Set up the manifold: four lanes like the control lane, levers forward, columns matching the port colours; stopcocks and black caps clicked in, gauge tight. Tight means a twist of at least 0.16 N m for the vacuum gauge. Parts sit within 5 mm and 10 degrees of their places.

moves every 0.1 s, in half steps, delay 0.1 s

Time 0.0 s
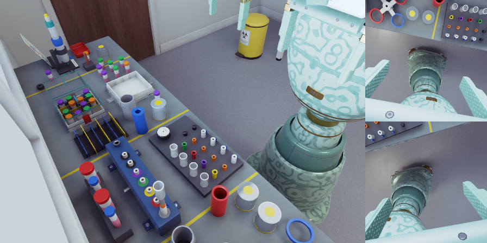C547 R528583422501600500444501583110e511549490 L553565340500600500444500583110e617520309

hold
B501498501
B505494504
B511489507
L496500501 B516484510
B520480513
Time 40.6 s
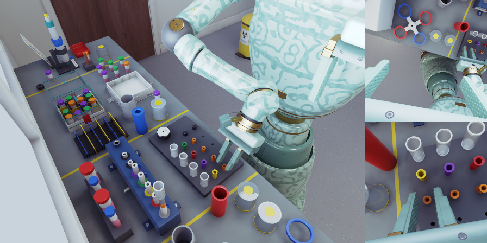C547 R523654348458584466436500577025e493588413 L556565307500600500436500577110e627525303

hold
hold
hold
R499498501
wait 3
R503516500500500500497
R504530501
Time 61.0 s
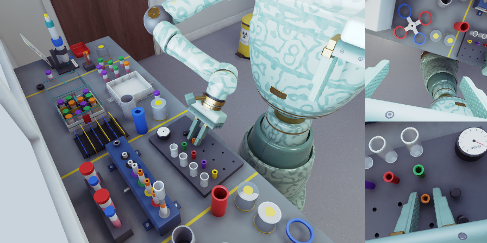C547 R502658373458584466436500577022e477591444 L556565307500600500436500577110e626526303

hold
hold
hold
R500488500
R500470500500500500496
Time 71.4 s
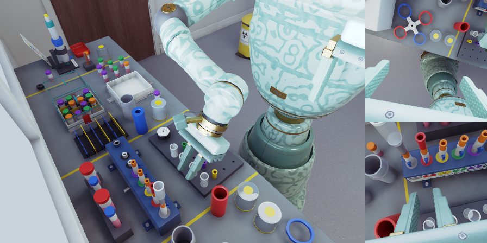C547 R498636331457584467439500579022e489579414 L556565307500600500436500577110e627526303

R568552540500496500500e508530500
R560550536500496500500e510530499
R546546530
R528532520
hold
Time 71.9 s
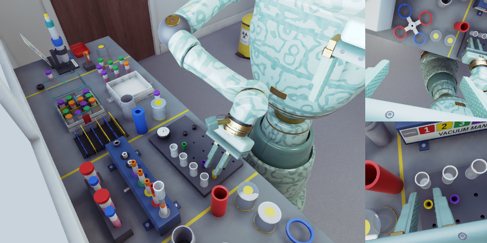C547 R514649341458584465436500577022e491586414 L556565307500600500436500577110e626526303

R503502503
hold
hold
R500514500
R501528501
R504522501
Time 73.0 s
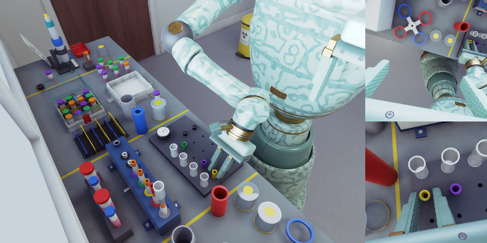C547 R516655342458584466436500577022e493590415 L556565307500600500436500577110e626526303

R500498500500500500500
R501500501
R501496501500500500495
R501480501
R497460500
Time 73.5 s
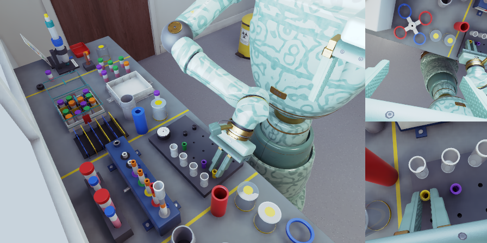C547 R516655342459584466436500577014e493590415 L556565307500600500436500577110e626526303

R492438497
R483426494
R461430488501502501500
R438442482500504503500
R422456478499506501500
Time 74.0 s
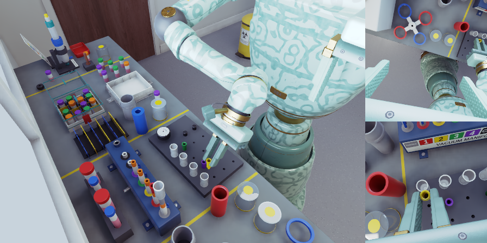C547 R510638340458584466437500578014e489581416 L556565307500600500436500577110e626526303

R417466475500506500500e484476515
R417470475500504500500
R417468475499504501500
R414474472499506501500
R417480470
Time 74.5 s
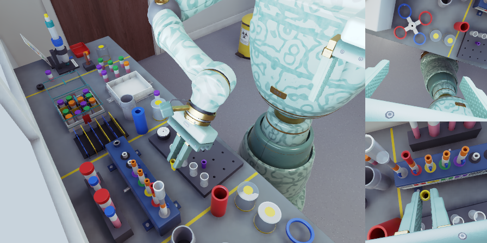C547 R484628332456584469441500581014e485575419 L556565307500600500436500577110e627526302

R432492468
R449500471
R475504483
R493502496
hold
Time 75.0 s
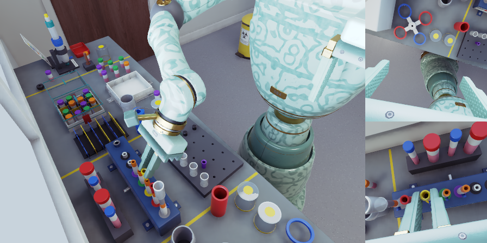C547 R473628327456584469442500581014e487576416 L556565307500600500436500577110e627526303

hold
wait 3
R503498500
hold
hold
hold
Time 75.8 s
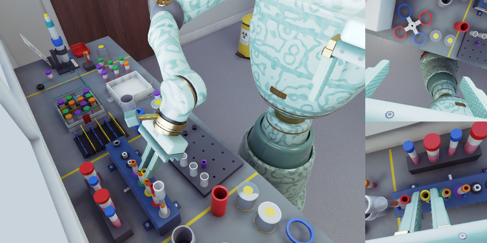C547 R473628327456584468442500581014e487576416 L556565307500600500436500577110e627526303

R500506500
R499512499501502499500
R499518499
R500518500
R500512500
hold
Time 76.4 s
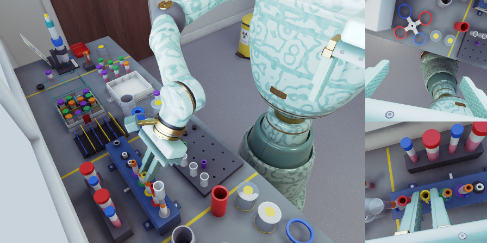C547 R473632326456585470443500582014e488577416 L556565307500600500436500577110e627526303

hold
hold
R501502501500498500510
R501502501500498500508
R500502500501500499500
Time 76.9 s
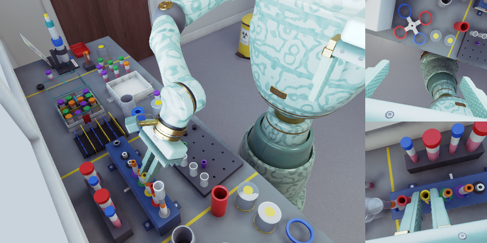C547 R473632326456584469442500581024e488578416 L556565307500600500436500577110e626526302

R500500500
R508488509
R522468523
R534470543e473478532
R539500565500498500500e466492551
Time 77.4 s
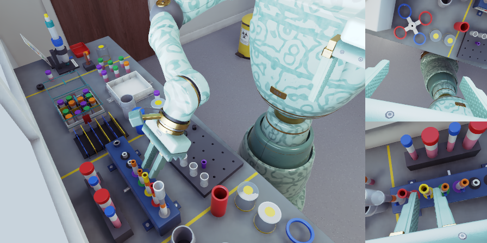C547 R477628331456585469442500581022e485575419 L556565307500600500436500577110e626526302

R539528580500496500500e466508559
R537542584500494500500e470516561
R536544582500494500500
R537544581
R537548581501496499500
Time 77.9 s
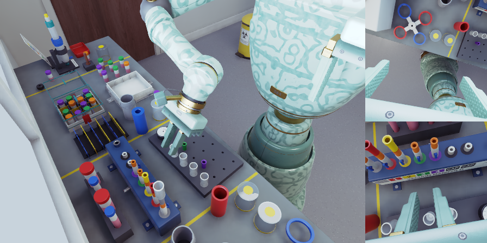C547 R486636350457584467438500579022e478578432 L556565307500600500436500577110e627526302

R537552578501494499500
R535552567
R531550548
R522538528500500500500
R510518510
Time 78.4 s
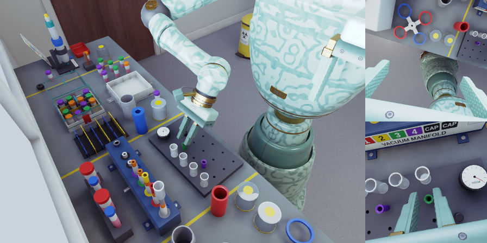C547 R495651368458584465436500577022e476588444 L556565307500600500436500577110e627526302

R503504503
hold
hold
R499516499
R497532497
R499524499
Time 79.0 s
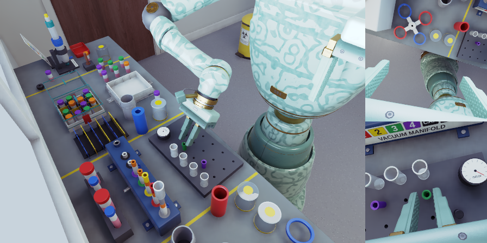C547 R495654368458584466436500577022e477590444 L556565307500600500436500577110e627526303

hold
hold
hold
R501500501500500500488
hold
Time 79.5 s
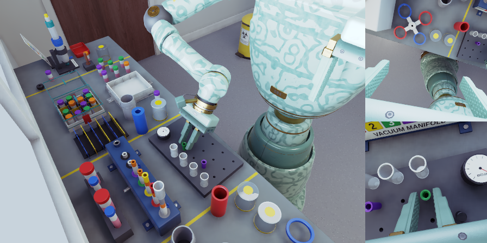C547 R495656367458584465436500577014e477591445 L556565307500600500436500577110e627525303

hold
hold
R500488500500500500495e496488496
R500470500e493478496
R496446496e490466496
R490422487
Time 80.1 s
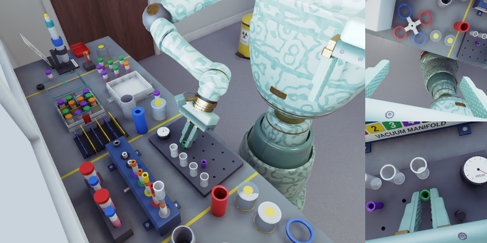C547 R495651367458584465436500577014e476586444 L556565307500600500436500577110e627526303

R478418469500502500500
R459432444500506500500
R448446427500506500500
R443456419500506500500
R441462417500506500500
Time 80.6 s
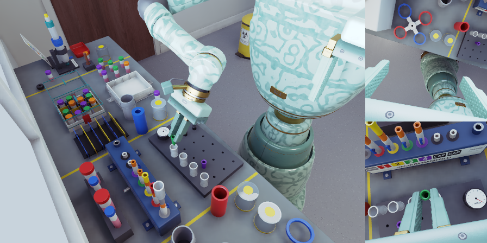C547 R487634356458584467439500579014e476578438 L556565307500600500436500577110e626526303

R439466417499506501500
R438476426
R443492441
R455502463
R479502484
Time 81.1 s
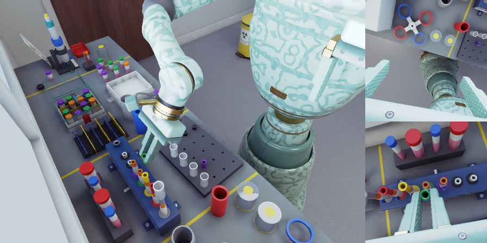C547 R470627335457585469442500581014e482576424 L556565307500600500436500577110e626526303

hold
R500500503500500500500
R500500503
hold
R500504500
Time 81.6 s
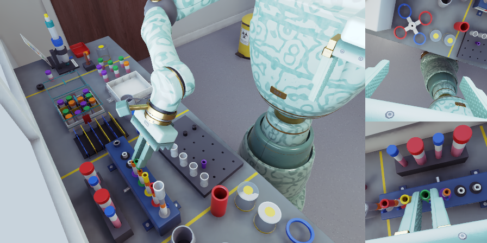C547 R468628334457585469442500581014e482576424 L556565307500600500436500577110e626526303

R497510500500500497500
R497516500
R500520500
R501518501
R501508501
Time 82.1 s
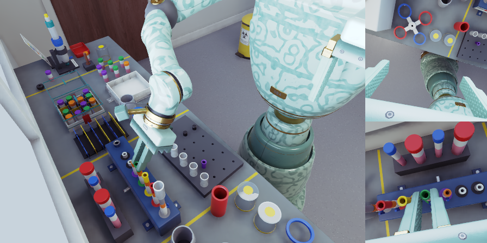C547 R468631334458585469442501581014e483578423 L556565307500600500436500577110e627526303

hold
hold
R499504501501500499510
R499504501501500499508
R503498503
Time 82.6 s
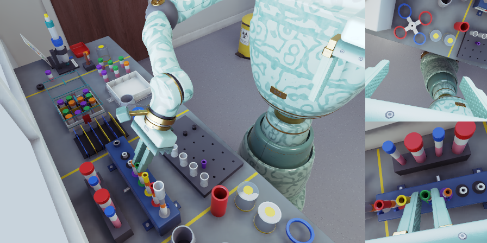C547 R467632334458585469442501581023e483578423 L556565307500600500436500577110e626526302

R517478511e493480507
R534464520
R556486526499498501500
R572516530
R578536530501496501500
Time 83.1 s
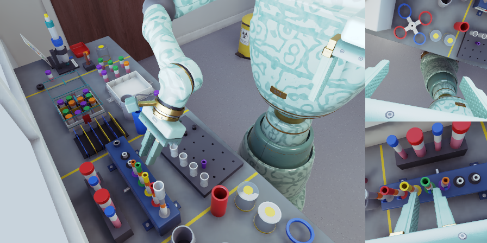C547 R477629338458585468441501581022e481576426 L556565307500600500436500577110e627526302

R579544526501494501500
R579548526
R578548528500496500500
R575550528500494500500
R569550528501496501500e516528487
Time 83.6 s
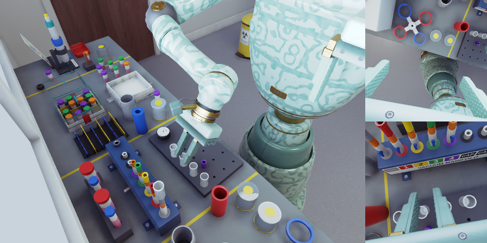C547 R496640345458584466438500579022e482582426 L556565307500600500436500577110e627526303

R559548526501498501500e514526489
R542540523e511524494
R521524513
R507508504
hold
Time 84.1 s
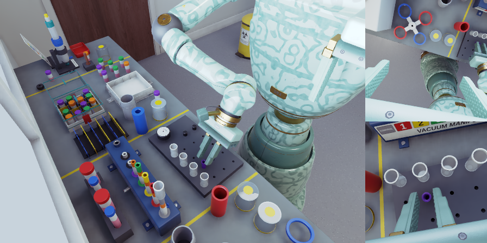C547 R509651351458584466436499577022e486589423 L556565307500600500436500577110e626526303

hold
hold
hold
R499498501
hold
R499498501
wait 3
R503514500
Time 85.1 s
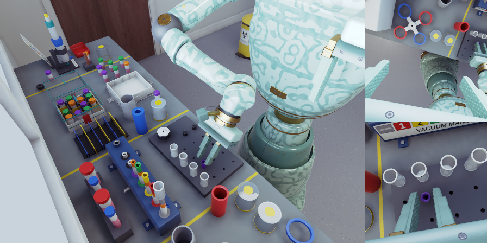C547 R509651351458584466436499577022e486589424 L556565307500600500436500577110e627526303

R503528500499500499500
R503522500
hold
hold
hold
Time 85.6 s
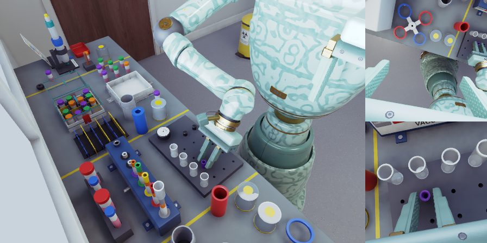C547 R509656351458584465436500577022e486591424 L556565307500600500436500577110e627526303

R499498501500500500488
hold
hold
hold
R501488501500500500495
R500470500
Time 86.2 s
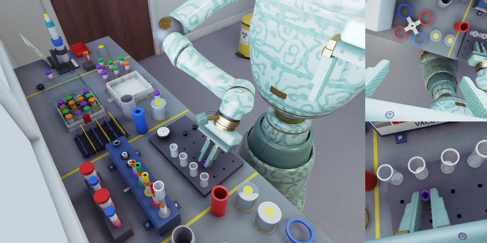C547 R509655351458584466436500577014e486591424 L556565307500600500436500577110e627526303

R496450499
R486432497
R465428495
R439440492500504500500
R421454491500506500500
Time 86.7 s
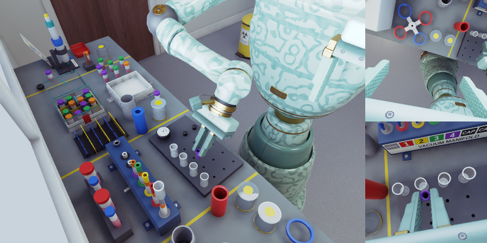C547 R503640350459584465436500577014e483583426 L556565307500600500436500577110e627526303

R414462489500506500500
R414466489500504500500e483476525
R411466489500504500500e486476520
R411468486500506500500e491482514
R412474482e496488507
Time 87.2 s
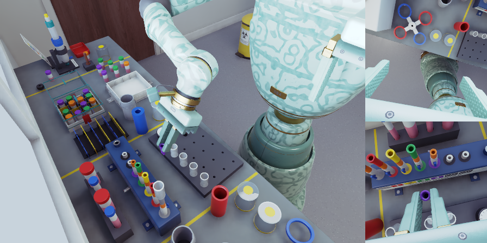C547 R477629346457585469441500581014e477575433 L556565307500600500436500577110e627526303

R421484477499504501500
R437498475
R459502478
R483502489
R499500499
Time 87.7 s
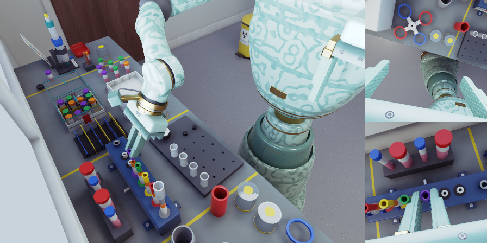C547 R462628341457585469443501582014e478575431 L556565307500600500436500577110e627526303

hold
hold
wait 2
R503500500
hold
hold
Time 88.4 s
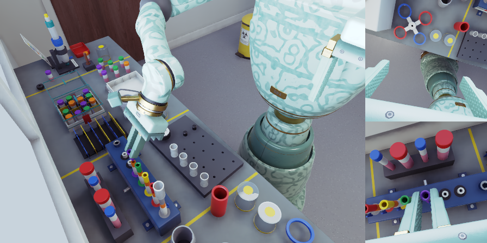C547 R463628341456584469443501582014e478575431 L556565307500600500436500577110e627526303

hold
R500506500
R499512499503500500500
R499518499
R501518499
R500512500
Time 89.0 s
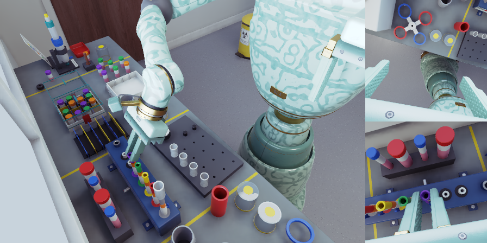C547 R462631340457585470443500582014e479577430 L556565307500600500436500577110e627526303

hold
hold
hold
R501504501500500500510
R501504501500500500508
hold
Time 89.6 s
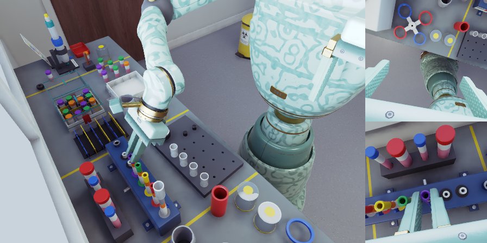C547 R462632340456584470443499582016e479577430 L556565307500600500436500577110e626526302

hold
R508486506
R524468513
R545470509500498500500
R569498496500496500500
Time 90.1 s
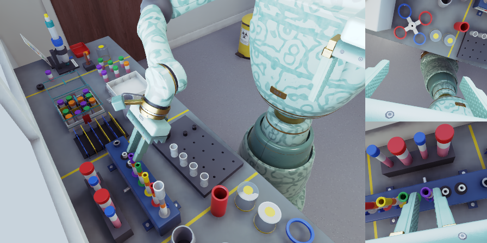C547 R466628342456585470442500582022e478575431 L556565307500600500436500577110e627526303

R582522487500496500500
R585534481500496500500
R585540481500494500500e524518462
R584542482e527518462
R582540481499496501500
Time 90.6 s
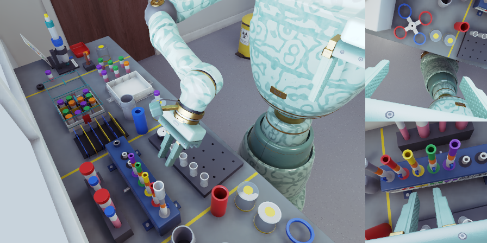C547 R488636338457584468439499579022e484580421 L556565307500600500436500577110e626526303

R584540482499494501500
R575538491499494499500
R559532503
R540522509
R520510506500500500500
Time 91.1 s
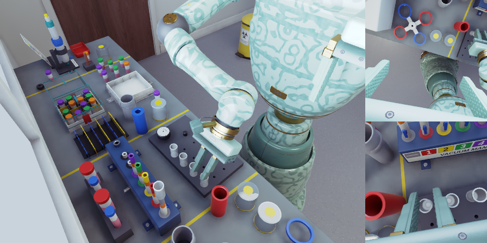C547 R507646335458584465436500577022e491586415 L556565307500600500436500577110e626526303

hold
hold
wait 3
R499498501
hold
R500498500
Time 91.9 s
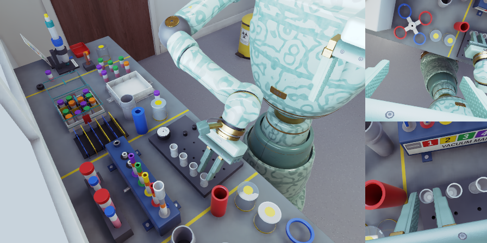C547 R508646336458584466436500577022e491587415 L556565307500600500436500577110e627526303

hold
hold
R500498500500500500508
hold
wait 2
R501504501
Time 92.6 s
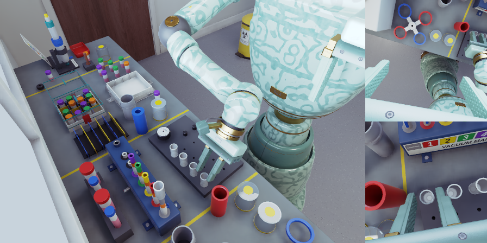C547 R508646336458584466436500577030e491587415 L556565307500600500436500577110e626526303

R501522501
R501536501
R501526501
R501508501
R501500501
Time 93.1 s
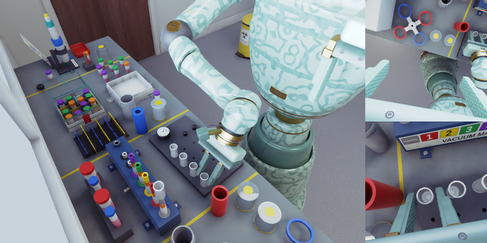C547 R509652336458584466436500577030e493590415 L556565307500600500436500577110e626526303

hold
R501500501500500500488
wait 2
R500498500
R500496500500500500496
R500480500
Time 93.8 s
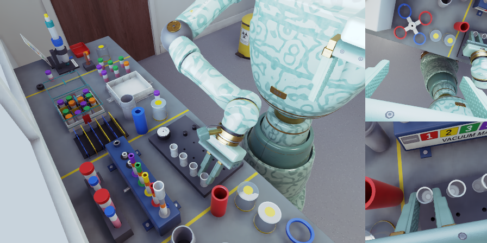C547 R509652336458584466436500577021e493590415 L556565307500600500436500577110e626526303

R497460500
R480440491e487460498
R462430481500502500500e486452497
R451424476500506500500
R444426474500506500500
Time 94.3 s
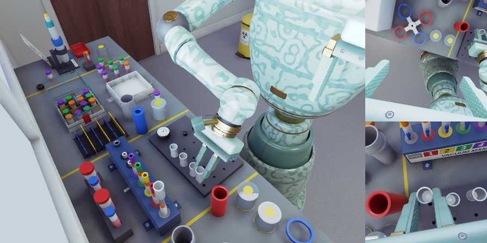C547 R504640334458584466437500577021e490582415 L556565307500600500436500577110e627526303

R441426471500506500500
R439428470500506500500
R437430467499506501500
R437440464499504501500
R441464466
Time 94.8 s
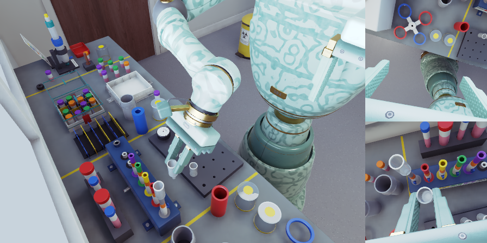C547 R488620326457584468441500581021e489572413 L556565307500600500436500577110e627526303

R449488468
R470498481
R492500494
hold
hold
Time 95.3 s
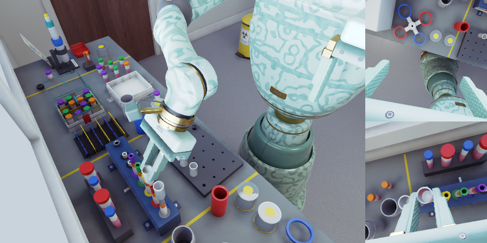C547 R477616319456584468442500581021e492570409 L556565307500600500436500577110e626526303

hold
hold
R503504503
R507508504
R506508503
R501508501
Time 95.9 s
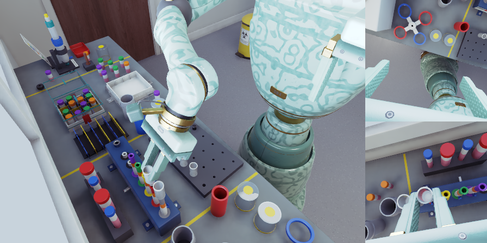C547 R478617320456584468442500581021e492571409 L556565307500600500436500577110e627526303

R501516501501500499500
R501524501
R501516501
R500504500
hold
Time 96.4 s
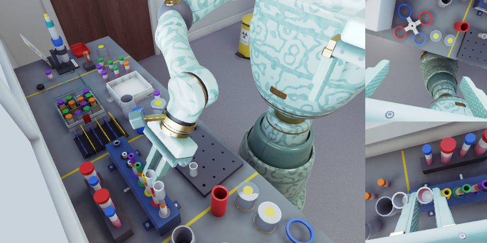C547 R478621320457585469442500581021e493573409 L556565307500600500436500577110e627526303

hold
R500500500500500500510
R500500500500500500504
R511490506
R528472520
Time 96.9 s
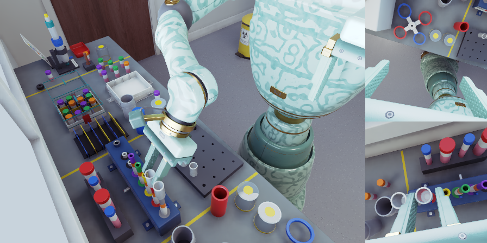C547 R479621320457585469442500581025e492573410 L556565307500600500436500577110e626526303

R539484537e476486527
R546530550500496500500e473508532
R548564554500494500500
R545578554500494500500
R546578553501494499500
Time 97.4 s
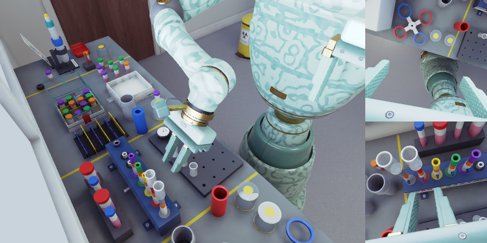C547 R489627331457584467439500580025e487574416 L556565307500600500436500577110e627526303

R546578553501494499500
R543570550500496500500
R542554543
R531534531
R514514514
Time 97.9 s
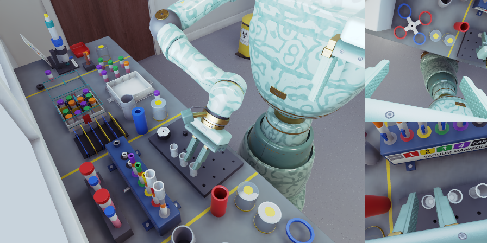C547 R501646344458584466437500577025e485587424 L556565307500600500436500577110e626526303

hold
R500500500
hold
R500498500500498500505
hold
hold
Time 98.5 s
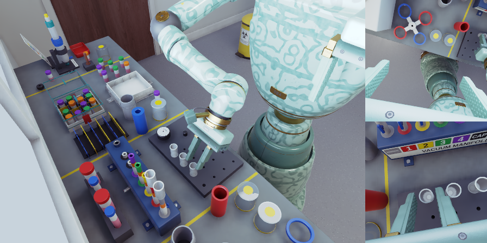C547 R501646344458584465436500577030e485587424 L556565307500600500436500577110e626526303

hold
R500506500
R500518500
R501526499
R501526501
R501518501
